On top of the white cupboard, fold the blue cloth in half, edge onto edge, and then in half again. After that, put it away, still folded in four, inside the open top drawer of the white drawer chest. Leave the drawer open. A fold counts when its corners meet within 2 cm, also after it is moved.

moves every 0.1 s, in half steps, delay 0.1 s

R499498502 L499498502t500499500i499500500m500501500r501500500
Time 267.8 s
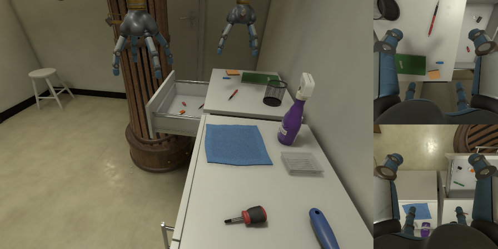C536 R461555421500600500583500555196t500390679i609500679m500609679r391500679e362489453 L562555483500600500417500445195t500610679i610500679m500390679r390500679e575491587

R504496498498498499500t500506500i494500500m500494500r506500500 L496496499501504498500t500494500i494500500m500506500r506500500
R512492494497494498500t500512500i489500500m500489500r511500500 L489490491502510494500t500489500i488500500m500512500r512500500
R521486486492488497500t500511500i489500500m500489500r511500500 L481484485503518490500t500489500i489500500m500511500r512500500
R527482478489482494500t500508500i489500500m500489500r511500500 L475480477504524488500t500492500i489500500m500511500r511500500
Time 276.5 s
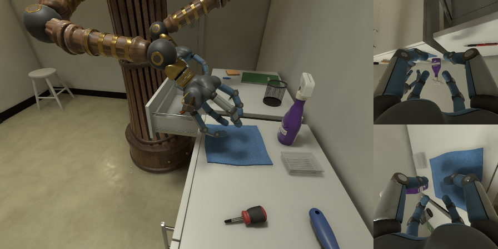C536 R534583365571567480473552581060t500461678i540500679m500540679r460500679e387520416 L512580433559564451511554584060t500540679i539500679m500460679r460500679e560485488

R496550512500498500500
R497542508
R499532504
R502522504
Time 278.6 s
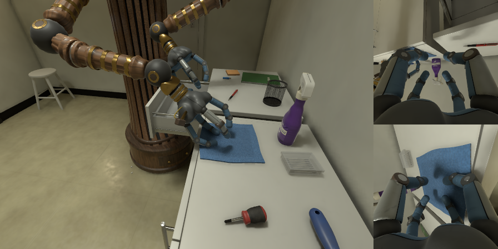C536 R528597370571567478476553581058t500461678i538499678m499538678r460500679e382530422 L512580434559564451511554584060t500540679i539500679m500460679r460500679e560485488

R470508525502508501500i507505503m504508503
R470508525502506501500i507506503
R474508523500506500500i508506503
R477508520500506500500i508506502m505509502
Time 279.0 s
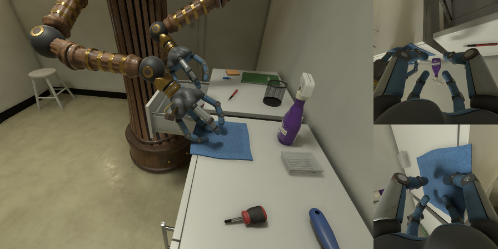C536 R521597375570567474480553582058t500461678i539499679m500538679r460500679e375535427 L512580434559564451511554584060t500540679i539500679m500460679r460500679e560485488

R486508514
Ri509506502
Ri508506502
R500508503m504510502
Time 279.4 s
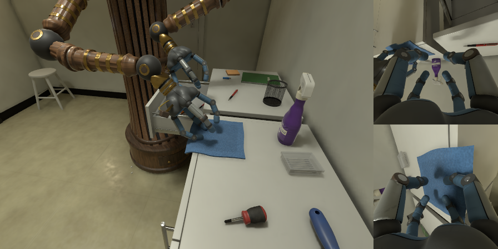C536 R518597377569566472483553583058t500461678i540500679m500538678r460500679e371538430 L512580434559564451511554584060t500540679i539500679m500460679r460500679e560485488

hold
Rm505510503
R499506504t500496501i512505502m505513503r497500500 L500500500t500503500i503500500m500498500r497500500
R499492504t500491500i518505501m505520502r491500500 L493508492498500499500t500508500i509500500m500492500r492500500
R496476502501500498500t500492500i519505501m504521502 L486518482495498496500t500508500m500492500r492500500
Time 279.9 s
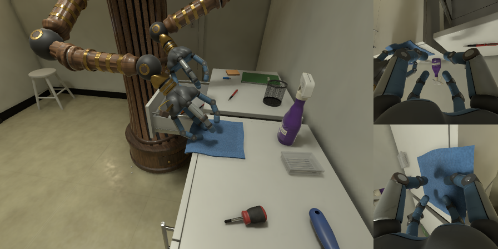C536 R518596377569567472482553583063t500458679i542501679m501541679r459500679e371538430 L512580433559564451511554584063t500542679i541500679m500459679r459500679e559485488

R476470491499500494500i517502501m502519501 L481530470495494493500
R451470482497500490500i510499500m500512500 L474540459493494492500
R429480470497500488500i496496499m498498499 L469546452493494492500e431542474
R420494465496498486500i490495499m496490499 L466548450492494491500e421542474
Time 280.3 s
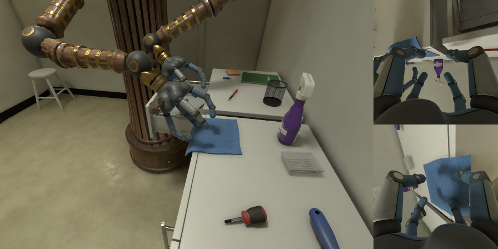C536 R511590374572563471485555582090t500452679i560505680m504561680r451500679e365536431 L507588425564559451510557582077t500548679i548500679m500452679r452500679e550492484

R419506464494498485500i490496499m497489499 L467550448492494491500e418548478
R424516468494500485500m498492500 L470550448492494491500e417550486
R445540479494500485500m499496500 L477548449492496491500e421548491
R470564489494500485500i499500500e494486495 L483546451492498491500e427546496
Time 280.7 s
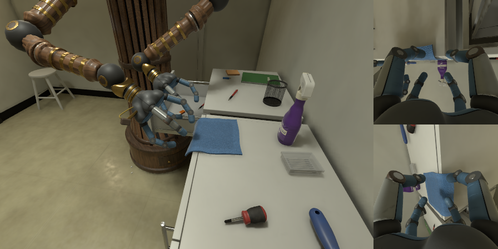C536 R494593366579553469491560580079t500452679i550500679m500550679r451500679e350531436 L500599413571551452510560579077t500548679i548500679m500452679r452500679e532502479

R487568497494500488500 L493540457492500491500e442538500
R496558502496500489500 L500532464493502492500e449534500
R499542504498500493500 L502524471494502495500e465524503
R499528502498500496500e525474471 L502516481495502496500
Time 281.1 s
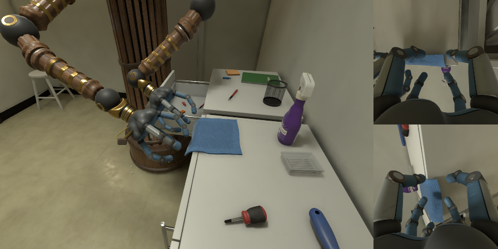C536 R491607365584544467497563577078t500452679i549500679m500549679r451500679e350527432 L498607403575544451513563576077t500548679i548500679m500452679r452500679e518511479

R501514506e518492486 L502506491
Re509492492 L500500500
Re509494492
R500498503e509494492 L500498503
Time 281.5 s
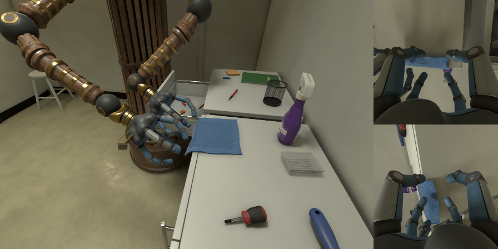C536 R491610365584543467498563577078t500452679i549500679m500549679r451500679e353524430 L498609401575542450515564575077t500548679i548500679m500452679r452500679e514513479

Re507492491
Re507492491
R502498504e509494492
Re509492492
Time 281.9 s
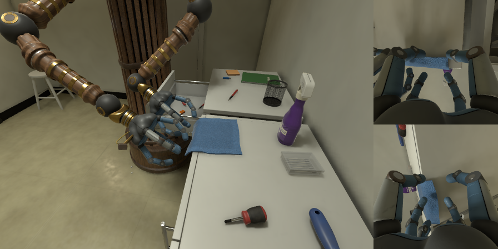C536 R491610365584543467498563577078t500452679i549500679m500549679r451500679e353524429 L498609401575542449515564575077t500548679i548500679m500452679r452500679e515513479

Re510494490
L500494503
L502478504502500504500
R500496503 L502460504505500509500
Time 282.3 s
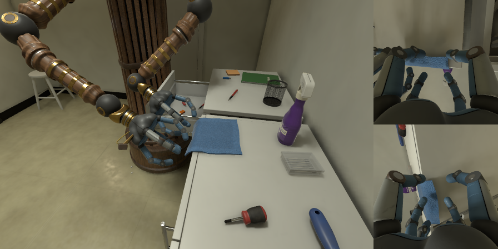C536 R491610365584543467498563577078t500452679i549500679m500549679r451500679e353525430 L498608401575542449514564575077t500549679i548500679m500452679r452500679e515513479

L503438505509500515500e547448492
L506424505510500516500e555436492
L522424497512500517500e567438499
L543438488512498520500e575446508
